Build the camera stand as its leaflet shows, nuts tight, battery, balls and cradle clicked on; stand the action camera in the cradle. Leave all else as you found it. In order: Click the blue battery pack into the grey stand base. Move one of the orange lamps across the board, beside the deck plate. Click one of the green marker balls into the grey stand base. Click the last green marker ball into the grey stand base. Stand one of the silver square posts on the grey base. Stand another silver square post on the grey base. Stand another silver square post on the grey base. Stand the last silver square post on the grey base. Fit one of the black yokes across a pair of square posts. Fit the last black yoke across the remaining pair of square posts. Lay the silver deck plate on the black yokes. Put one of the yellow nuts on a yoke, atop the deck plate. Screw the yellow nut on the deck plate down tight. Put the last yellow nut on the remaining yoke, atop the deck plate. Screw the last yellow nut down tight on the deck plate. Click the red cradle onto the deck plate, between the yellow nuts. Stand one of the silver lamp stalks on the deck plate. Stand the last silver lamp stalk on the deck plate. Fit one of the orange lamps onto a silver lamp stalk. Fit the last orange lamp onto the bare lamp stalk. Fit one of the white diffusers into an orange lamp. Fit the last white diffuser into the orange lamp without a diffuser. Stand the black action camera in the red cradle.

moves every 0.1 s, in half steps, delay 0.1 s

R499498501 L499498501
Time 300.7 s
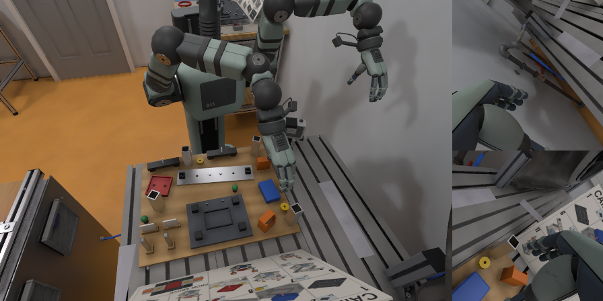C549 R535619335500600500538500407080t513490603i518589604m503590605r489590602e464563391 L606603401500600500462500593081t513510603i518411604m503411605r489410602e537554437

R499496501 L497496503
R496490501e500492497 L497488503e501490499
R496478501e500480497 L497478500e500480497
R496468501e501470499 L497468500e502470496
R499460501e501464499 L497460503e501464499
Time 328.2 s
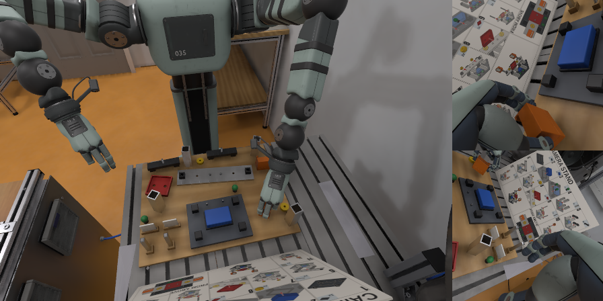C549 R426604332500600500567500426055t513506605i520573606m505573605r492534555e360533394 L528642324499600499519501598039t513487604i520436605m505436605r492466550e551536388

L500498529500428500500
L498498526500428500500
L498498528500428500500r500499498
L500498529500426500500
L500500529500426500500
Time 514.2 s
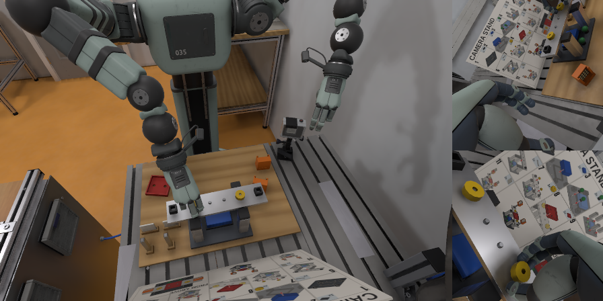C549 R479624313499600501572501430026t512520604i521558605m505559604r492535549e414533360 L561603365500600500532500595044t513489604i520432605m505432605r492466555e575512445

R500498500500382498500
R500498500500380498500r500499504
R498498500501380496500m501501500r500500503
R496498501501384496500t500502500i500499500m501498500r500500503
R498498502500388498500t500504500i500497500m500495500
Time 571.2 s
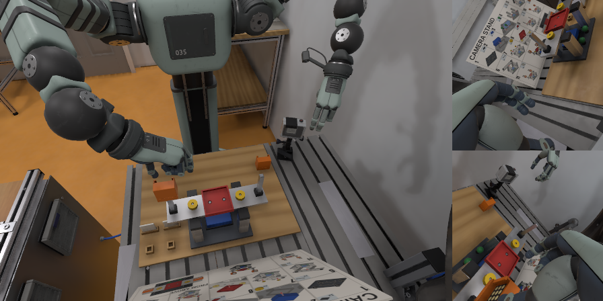C549 R475593317499600501598501519038t513505604i513574605m505537562r491534555e409525365 L561603365500600500532500595044t513489604i520432605m505432605r492466555e575512445

R547518549498502500500
R550526552
R559534558
R568544564500502498500
R573552567
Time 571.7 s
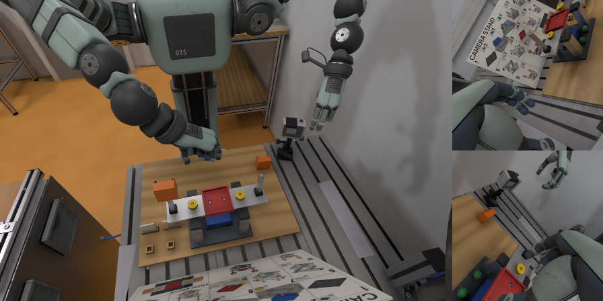C549 R491602332499600501598501518038t513505604i513574605m505537562r491534555e414525365 L561603365500600500532500595044t513489604i520432605m505432605r492466555e575512445

R575558569
R577562570498502500500
R578564566
R576568566498502500500e568544488
R574568563498502498500
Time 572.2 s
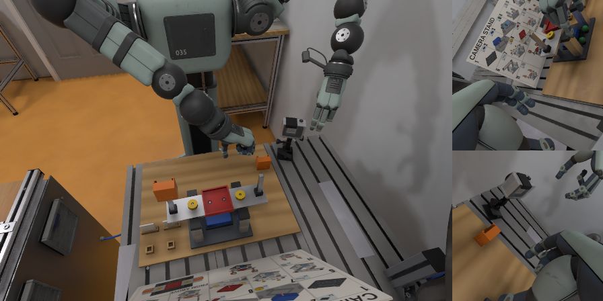C549 R513619350499600500599501516038t513505604i513574605m505537562r491534555e432532362 L561603365500600500532500595044t513489604i520432605m505432605r492466555e575512445

R573568561
R569568558498502498500
R555558547
R536544534
R517530518
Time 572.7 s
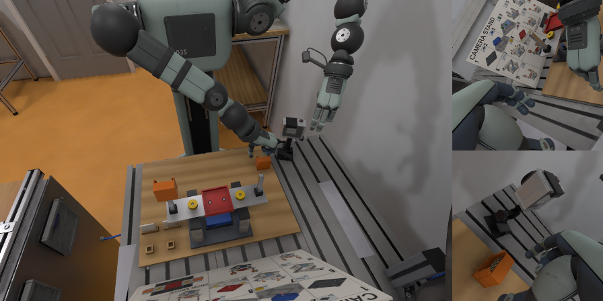C549 R530636363500600499599500515038t513505604i513574605m505537562r491534555e449545363 L562603365500600500532500595044t513489604i520432605m505432605r492466555e575512445

R505522507
R499512504500500500500
hold
hold
R498506502
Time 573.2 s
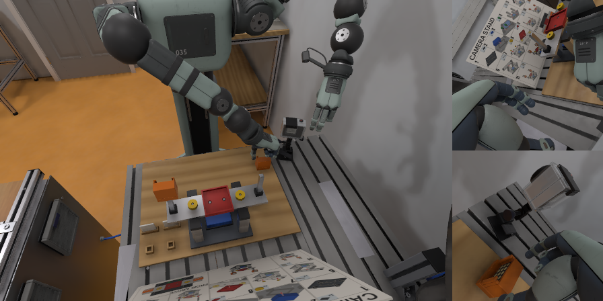C549 R531640364500600499599500515038t513505604i513574605m505537562r491534555e451547363 L561603365500600500532500595044t513489604i520432605m505432605r492466555e575512445

R498516502
R498524500
R498526502t500502500i500498500
R498522502t500505500i500494500
R498516502t500509500i500491500
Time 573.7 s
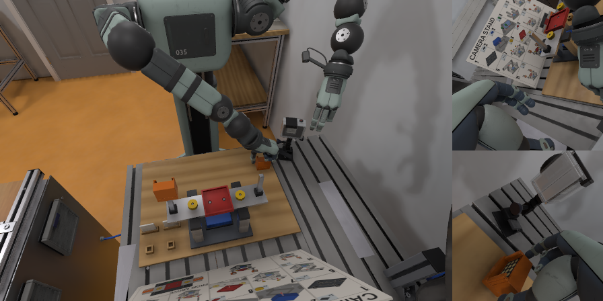C549 R531646364500600499599500515036t513506604i513572605m505537562r491534555e452552363 L561603365500600500532500595044t513489604i520432605m505432605r492466555e575512445

Rt500510500
Rt500504500i500495500
Rt500497500i500499500
Rt500504499i501492499m500500499
R498496502t501514498i502485498m500500497r500500498
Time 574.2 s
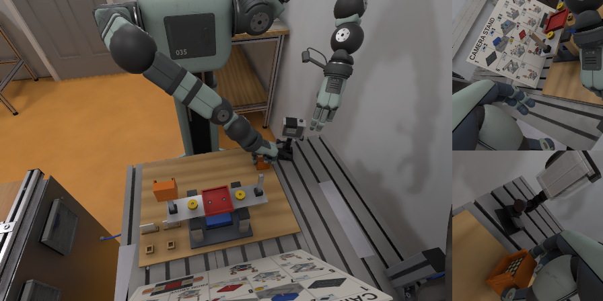C549 R531647364500600499599500515027t513511605i513565605m505537562r491534555e452553363 L561603365500600500532500595044t513489604i520432605m505432605r492466555e575512445

R498482502t501520497i502481496
R498460502m500500497r500500497
R497430503t501521496i501480495m500500497
R497406503i502480495r500500498e480442506
R497388503m500500497r500500498
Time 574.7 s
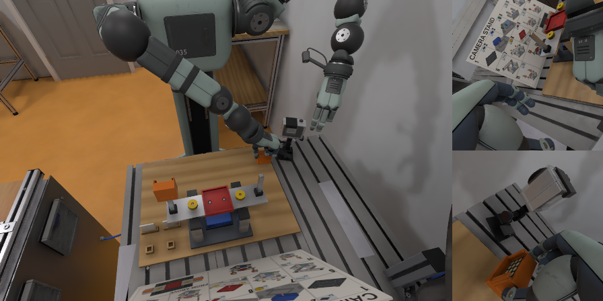C549 R531633364500600499599500515025t513513605i512564605m505537557r491534552e449542364 L561603365500600500532500595044t513489604i520432605m505432605r492466555e575512445

R496380499r500500498
R493380486500498500500
R489388467500496500500m500500498r500501498
R483410435500494500500
R477432407500494500500
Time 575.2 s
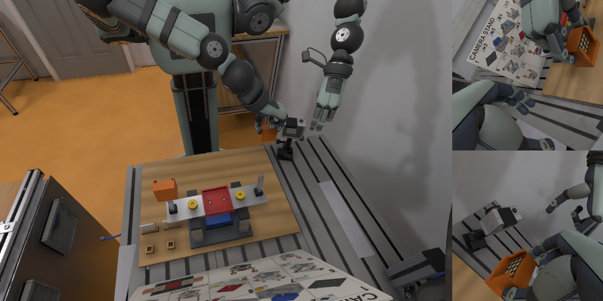C549 R529603356500600499598500517025t513513604i513564605m506537554r491534549e441526368 L561603365500600500532500595044t513489604i520432605m505432605r492466555e575512445

R472454392500494500500m500501498r500501498
R469470389500494500500
R471480398
R476488411500498502500
R483498439
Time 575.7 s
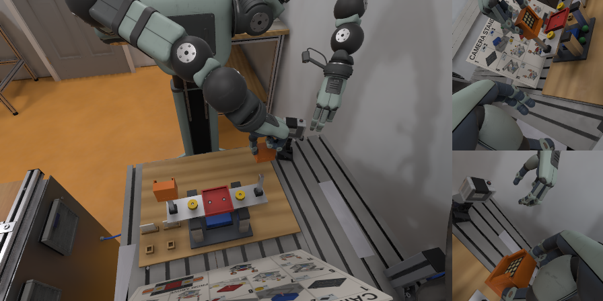C549 R522595327500600499598500522025t513513604i513564605m505538552r491535547e442533365 L561603365500600500532500595044t513489604i520432605m505432605r492466555e575512445

R489506467498498500500
R493506486
hold
hold
hold
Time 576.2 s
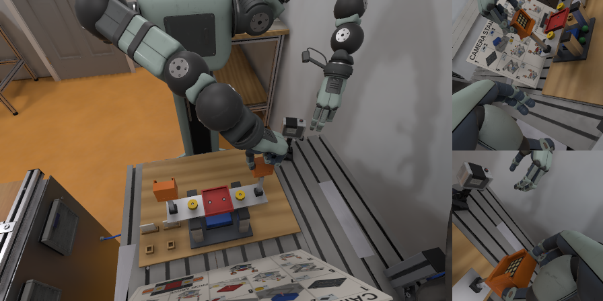C549 R520596323500600498597500523025t513513604i513564605m505538552r491535547e443536364 L561603365500600500532500595044t513489604i520432605m505432605r492466555e575512445

hold
R498502502502504500500
R500506500506508501500
R500508500506510501500
R498510502506510501500t503521495r500501500
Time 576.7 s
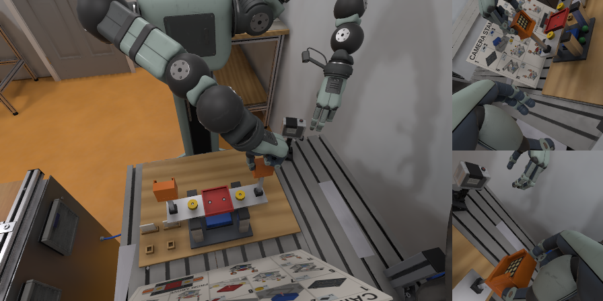C549 R521597322499600501598501518025t513513604i513564605m505538552r491535547e444537364 L561603365500600500532500595044t513489604i520432605m505432605r492466555e575512445

R498508502
R498506502
R497506503
R495508503
R496508501
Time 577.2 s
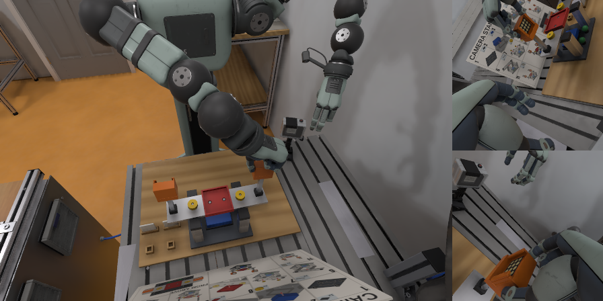C549 R521600322499600503599501516025t514513604i513564605m505538552r491536547e444538363 L561603365500600500532500595044t513489604i520432605m505432605r492466555e575512445

R498506502
R497506503
R497506503t501520496
hold
hold
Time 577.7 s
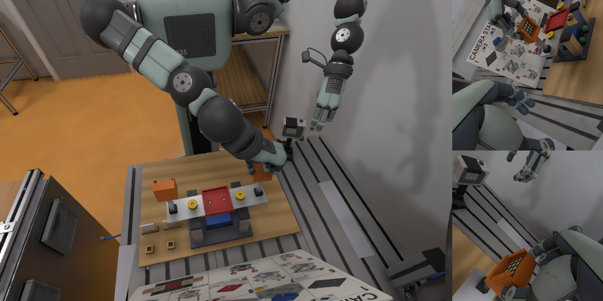C549 R521602322499600503599501516025t514513604i513564605m505538552r491536547e444539363 L561603365500600500532500595044t513489604i520432605m505432605r492466555e575512445

hold
hold
Rt500516497i501484497
Rt500505499i500495499
Rt500499500i500501500
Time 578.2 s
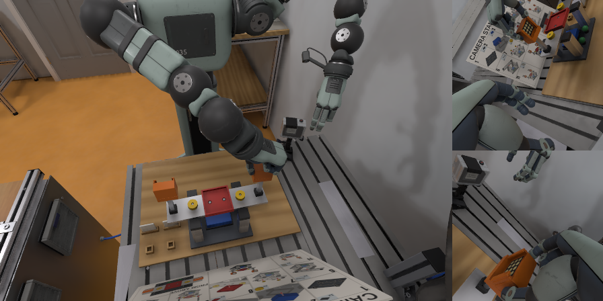C549 R521602322499600503599501516025t514513604i512564605m505538552r491536547e444539363 L561603365500600500532500595044t513489604i520432605m505432605r492466555e575512445

R495500503
Rt500499500
Ri500501500
Rt500497500i500503500
Rt500495500i500506500m500499503r500499502
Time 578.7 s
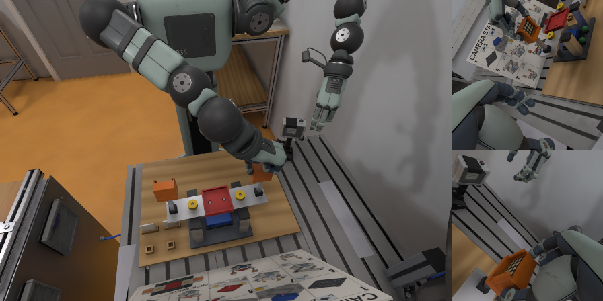C549 R521602322499600503599501516029t514510604i513567605m505538552r491536547e444539363 L561603365500600500532500595044t513489604i520432605m505432605r492466555e575512445

Rt499496500m500499506r500499504
R498498502t499498500i500503500m500498506r500499504
Rm500499506r500499505
R497492503t500499500i500501500m500500504r500499504
R497486503m500501503r500499504
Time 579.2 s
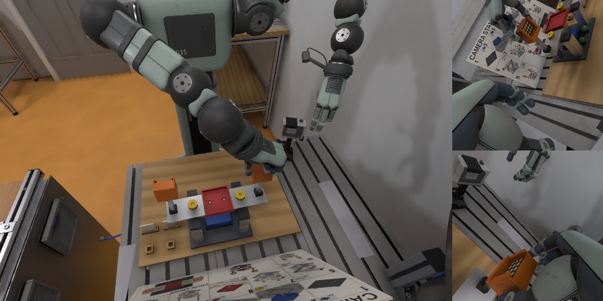C549 R521601322499600503599501516034t513506604i513571605m505536560r491534553e444539363 L561603365500600500532500595044t513489604i520432605m505432605r492466555e575512445

R496476501
R496470501500502500500t500503500i500498500
R495468503502504500500t500506500i500494500m500500501
R493468503502504500500t500510500i500491500
R491470502502506498500t500511500i500489500
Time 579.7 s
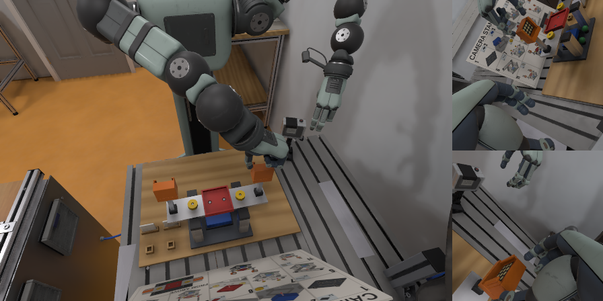C549 R520594322498600504599501513028t513511604i513567605m505537562r491534555e444536364 L561603365500600500532500595044t513489604i520432605m505432605r492466555e575512445

R487470501502506498500t500511500i500489500
R477476501502506500500t500510500i500495500
R465480501502510500500t500502500i500495500
R440486495504518499500t500503500
R410492491508524500500t500501500e418478492
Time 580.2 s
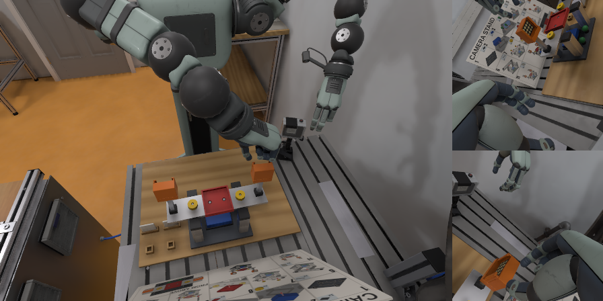C549 R513588322500600507600500503012t513522604i513556605m506537562r491534556e435529364 L562603365500600500532500595044t513489604i520432605m505432605r492466555e575512445

R388498488510532500500t500508498i501492498m500500498r500500499e399482493
R380502488513538499500t500501500i500499500m499500500r501500500
R377506490513542497500t500504499i500496499r500500499
R380508488513544497500t500509497i501491497m500500498r500500498
R388506488513544497500t500499500i499500500m500500501r499500500
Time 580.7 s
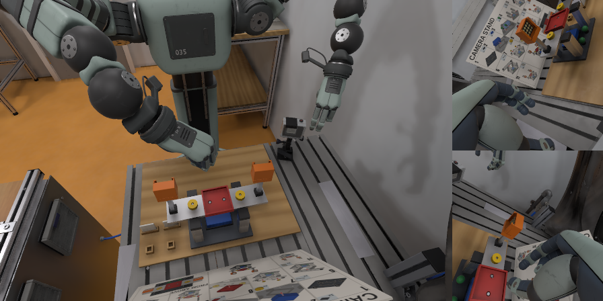C549 R481590318507598517594499467002t513528603i513550604m505536562r492534554e404526365 L561603365500600500532500595044t513489604i520432605m505432605r492466555e575512445

R396506490513542495500i499505501m500500501r500500501
R404506491511538494500t500494502
R408506490510536494500
R410508491510536494500
R414514492510536494500e435528527
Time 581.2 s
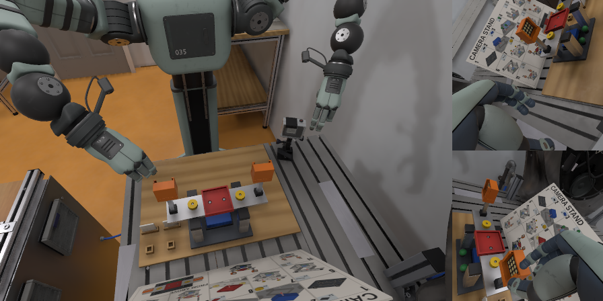C549 R453592315522595523574500432008t513524604i513554605m505537563r492534555e382529373 L561603365500600500532500595044t513489604i520432605m505432605r492466555e575512445

R430538491508538491500
R451568491508540490500
R490592492508540490500
R526602495506540489500
R542594497504536491500
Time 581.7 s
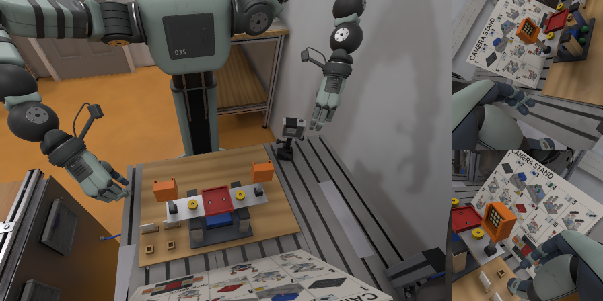C549 R447611312537591520547500412008t513524604i513554605m505537563r492534555e373541373 L561603365500600500532500595044t513489604i520432605m505432605r492466555e575512445

R543580499504530491500
R536564502502522492500
R528552502501516494500
R522546501501514496500
R520546500501514496500
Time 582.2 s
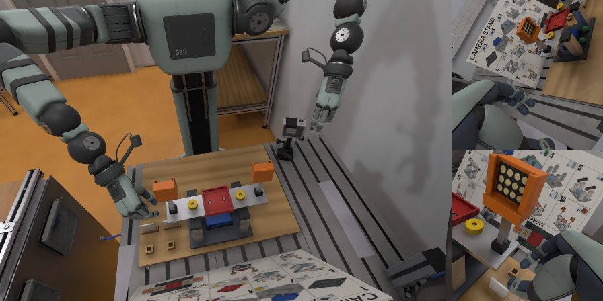C549 R457629312546588514528500404008t513524604i513554605m505537563r492534555e379550366 L561603365500600500532500595044t513489604i520432605m505432605r492466555e575512445

R518544500499510496500
R516538501498506498500
R510528502500504500500
R503518503500504500500
R500508502
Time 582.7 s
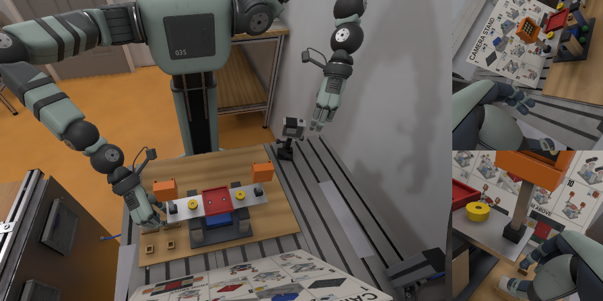C549 R461639311548587510521500402008t513524604i513554605m505537563r492534555e384555362 L561603365500600500532500595044t513489604i520432605m505432605r492466555e575512445

R500502502
hold
hold
R500510502498496500500e498514500
R499520504496494499500t500501500
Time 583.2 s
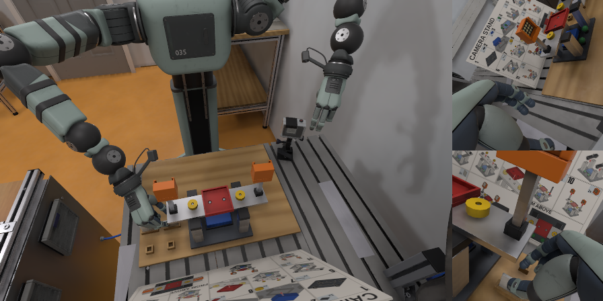C549 R461640311548587510522499402008t513524604i513554605m505537563r492534555e384557362 L561603365500600500532500595044t513489604i520432605m505432605r492466555e575512445

R497524503498496500500t499504500i500497500
R498520502500498500500
R500510502t500504500
Rt500504500i500496500
Rt500504500
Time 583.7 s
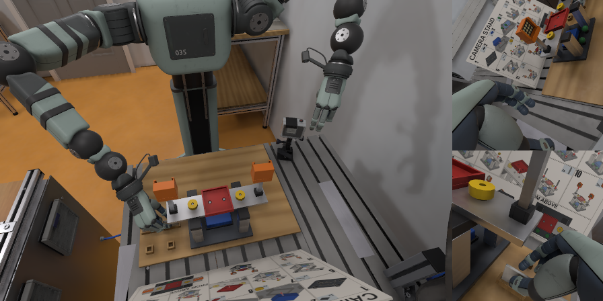C549 R461644311548587511524499403001t513530604i513550605m505536563r492534555e384560362 L561603365500600500532500595044t513489604i520432605m505432605r492466555e575512445

Rt500504500i500496500
Rt500504500i500496500
Rt500504500i500496500
Rt500504500i500496500
Rt500502499i500498499
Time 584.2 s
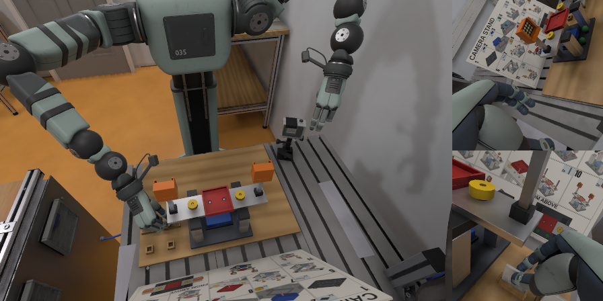C549 R461644311548587511524499403000t513533605i513547606m505536563r492534555e384560362 L561603365500600500532500595044t513489604i520432605m505432605r492466555e575512445

R500500502t501506497i501494497m500500498r500500499
Rt501510496i502490496m500500497r500500497
Rt501511496i502490496
Rm500500497
Rr500500498
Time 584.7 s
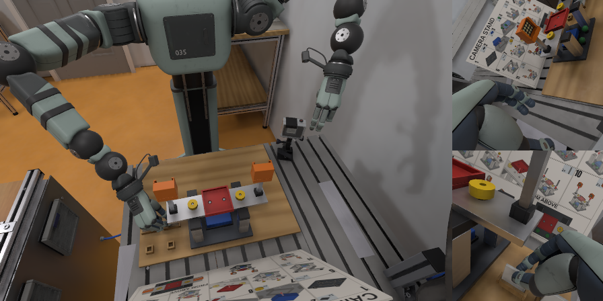C549 R461644311548587511524499403000t513534604i514546605m505537559r492534552e384560362 L561603365500600500532500595044t513489604i520432605m505432605r492466555e575512445

R500496502m500500497r500500498
R500492502r500500498
R500486502
R497478503m500500497r500500498
R496474509
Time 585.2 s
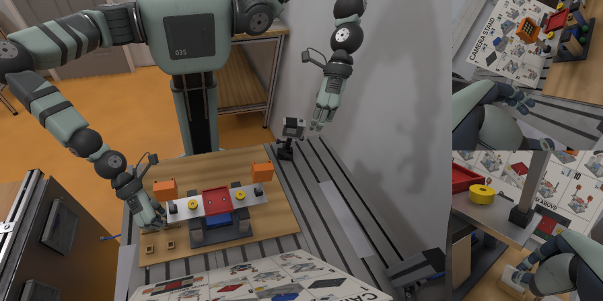C549 R461642312548587511524499403000t513534604i514546605m505537556r492534550e383558362 L561603365500600500532500595044t513489604i520432605m505432605r492466555e575512445

R493474515500500498500
R488476516m500501498r500501498
R488480520500500498500
R483480529501500496500
R479478542501500496500
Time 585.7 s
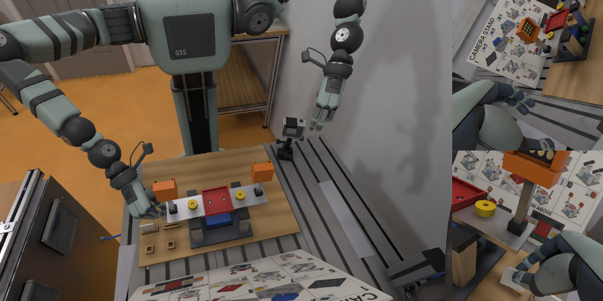C549 R457635318551586511524499403000t512535604i514546605m505538553r492535547e377555366 L561603365500600500532500595044t513489604i520432605m505432605r492466555e575512445

R487468548501500494500t502509496r500501499
R508454549502500492500
R528446541502500492500
R543446530502502492500
R551450521504502493500e516482491
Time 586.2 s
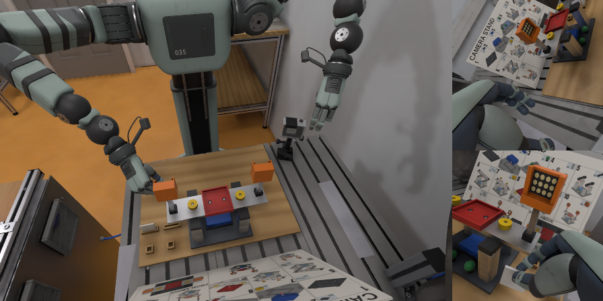C549 R462624328556582512523498403000t513534604i514545605m505538553r492536547e372550371 L561603365500600500532500595044t513489604i520432605m505432605r492466555e575512445

R552452513504502491500
R551452511502500490500
R551452509502500490500
R553454511502502490500
R553454509502502490500
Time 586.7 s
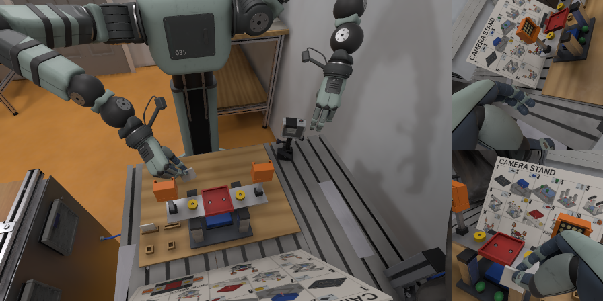C549 R477611330563576513521499402000t513534603i514545605m505538553r492536547e380544367 L561603365500600500532500595044t513489604i520432605m505432605r492466555e575512445

R555450510502502490500
R557450510502502490500
R565444510503502488500
R575434512503502488500
R581430511503502488500t503510497
